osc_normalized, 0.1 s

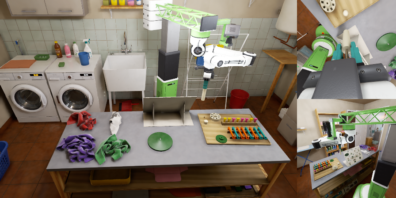R 548 -65 352, 0 0 -100, 69 -72 0, 25. Base. Camera 1477 -1005 1074, -74 37 -56, 44 90 0

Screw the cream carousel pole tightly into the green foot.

[0.008, -0.079, 0.113, 0.002, -0.001, 0.052, 0.73, 0.000, 0.000, 0.000]
